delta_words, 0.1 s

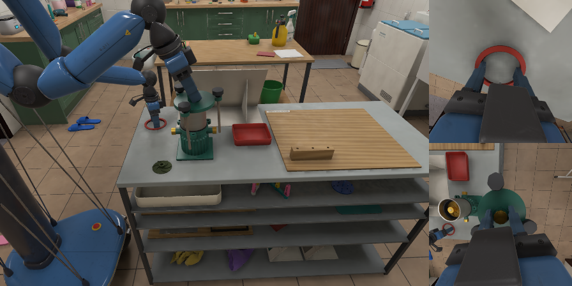R -59 310 646, 38 92 10, 24 0 -97, 36. L -292 670 1076, 0 100 0, 36 0 -93, 63. Base. Camera 682, -1 59 80, 100 1 0

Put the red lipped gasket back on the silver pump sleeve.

R left 1 up 2 tipaway 0 close 36 L left 1 up 27 tipaway 0 open 2 B500500500
